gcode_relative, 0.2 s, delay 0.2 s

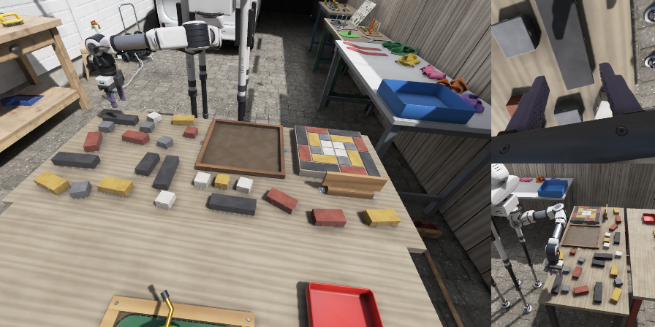R 621 -332 905, -1 1 -100, -100 3 1, 56. Base. Camera 1476 270 1405, -74 -3 -68, -9 99 6

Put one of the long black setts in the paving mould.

G91 G1 X0.2 Y-0.8 Z-4.7 A-0.1 B-0.2 C0.5 S56.0
